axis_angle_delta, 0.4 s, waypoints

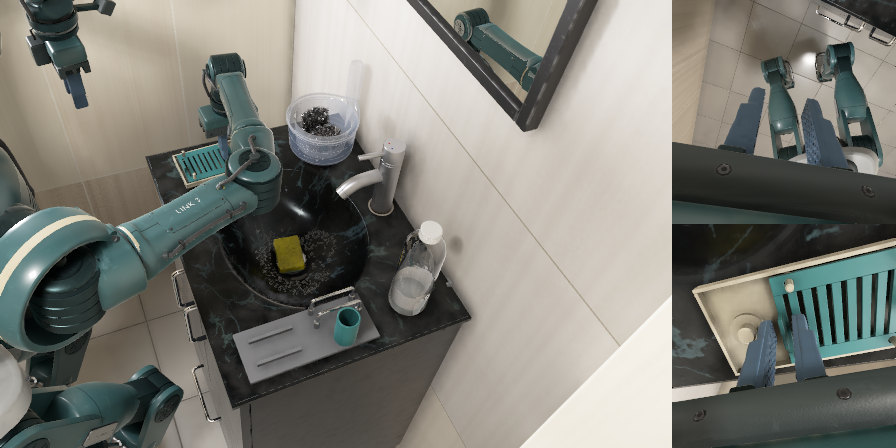R 559 -71 846, 0 0 -100, -86 51 0, 16. L 330 60 1081, 0 0 -100, -43 -90 0, 34. Base. Camera -149 -677 1758, 57 27 -78, 52 -85 9

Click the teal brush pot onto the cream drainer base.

right position: 0.0 0.0 3.7
base: 0.0 0.0 0.0
